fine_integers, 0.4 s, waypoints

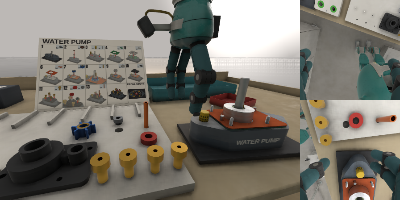R 359 -211 118, 0 -1 -100, 94 -35 0, 69, tips 0 -43 145, 12 43 146, -12 43 147. L 344 275 398, 0 0 -100, 0 -100 0, 126, tips 0 75 145, 12 -74 147, -12 -74 147. Base. Head -29 18. Camera 190 -45 189, 83 -45 -31, -48 -88 0
35931,-21087,11816,25785,17849,-81,6899,0,-4341,14518,1152,4269,14650,-1152,4266,14680,34376,27531,39759,31398,30,-6,12610,0,7513,14545,1152,-7406,14654,-1152,-7406,14654,0,0,0,-4989,3191

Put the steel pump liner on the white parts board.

32690,-34524,11232,26188,17356,-191,6931,0,-4372,14520,1152,4305,14651,-1152,4303,14681,34372,27541,39771,31409,31,-4,12610,0,7513,14545,1152,-7406,14654,-1152,-7406,14654,9,1,0,-4960,3173
